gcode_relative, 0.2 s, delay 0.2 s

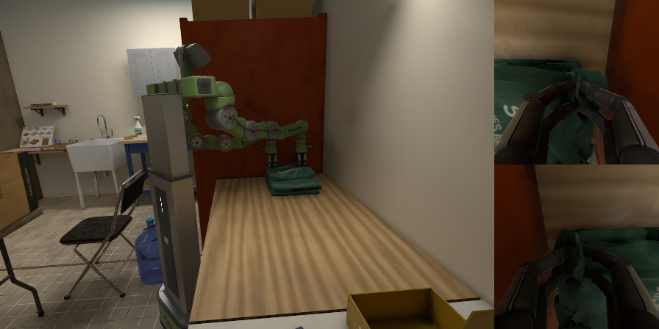R 719 -162 91, 3 3 -100, -62 -78 -5, 9, tips 18 -13 145, 18 12 145, -18 12 145, -18 -12 144. L 572 -42 92, 2 2 -100, 62 78 3, 1, tips 18 9 144, 18 -9 144, -18 -7 144, -18 7 144. Base. Camera -613 -1181 533, 63 74 -25, 75 -66 -5

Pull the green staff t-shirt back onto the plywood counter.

T1 G91 G1 X0.0 Y0.0 Z0.0 A0.0 B0.0 C0.0 S28.2
T1 M100 (thumb) 0.0 -3.6 0.7
T1 M100 (index) 0.0 4.3 0.7
T1 M100 (middle) 0.0 4.4 0.9
T1 M100 (ring) 0.0 -4.2 0.9
T2 G91 G1 X0.0 Y0.0 Z0.0 A0.0 B0.0 C0.0 S0.0
